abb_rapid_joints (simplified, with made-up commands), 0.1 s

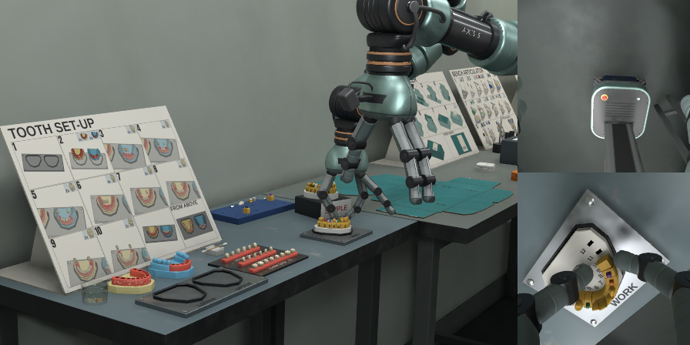R joints -37 27 105 22 -65 -145, 211 -365 864, 4 -1 -100, -89 45 -4, 60, tips 0 -18 145, 12 16 145, -12 102 129. L joints 32 -12 73 -11 -105 94, 572 144 1060, 0 0 -100, 0 -100 0, 126, tips 0 75 145, 12 -74 147, -12 -74 147. Torso joints 945. Base. Camera 1363 995 1293, -56 -81 -19, -83 56 2
T_ROB_R: MoveAbsJ [-37.1,27.4,105.2,22.3,-64.6,-145.4], v10, fine, tool0;
T_ROB_R: g_MoveTo 59.6;
T_ROB_R: Set_thumb [0.0,-17.6,145.3];
T_ROB_R: Set_index [11.5,16.3,145.5];
T_ROB_R: Set_middle [-11.5,102.0,129.2];
T_ROB_L: MoveAbsJ [31.5,-12.1,73.1,-10.7,-105.0,93.6], v10, fine, tool0;
T_ROB_L: g_MoveTo 126.1;
T_ROB_L: Set_thumb [0.0,75.1,145.4];
T_ROB_L: Set_index [11.5,-74.1,146.5];
T_ROB_L: Set_middle [-11.5,-74.1,146.5];
Set_torso [945.0];
Set_base [0.0,0.0,0.0];

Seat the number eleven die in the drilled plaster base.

T_ROB_R: MoveAbsJ [-39.0,31.1,109.8,24.1,-66.5,-140.2], v200, fine, tool0;
T_ROB_R: g_MoveTo 60.5;
T_ROB_R: Set_thumb [0.0,-18.4,145.3];
T_ROB_R: Set_index [11.5,16.6,145.6];
T_ROB_R: Set_middle [-11.5,102.0,129.3];
Set_base [0.1,0.0,0.0];
